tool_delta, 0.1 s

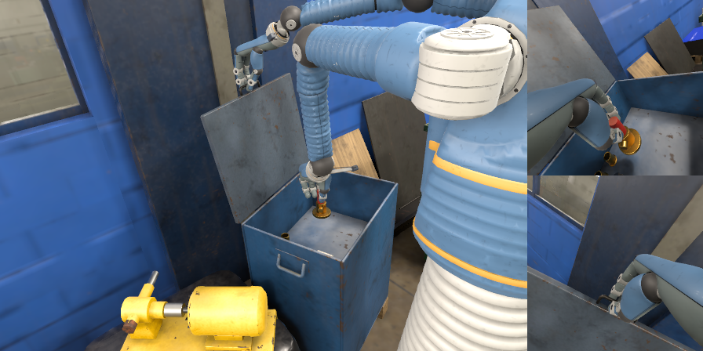R -113 389 1434, -24 97 4, -79 -22 57, 2, tips 25 59 198, 37 86 200, 7 88 197, -21 89 192. L 147 833 1260, 4 98 18, 17 17 -97, 15, tips 27 -53 198, 36 -101 201, 7 -86 197, -22 -89 194. Camera 1702, -5 49 87, 99 11 0

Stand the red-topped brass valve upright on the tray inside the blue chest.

R500504497498500499498t505536485i499481492m500497498r499500500 L511486558503500500486t503465487i500526491m500503498r500499500
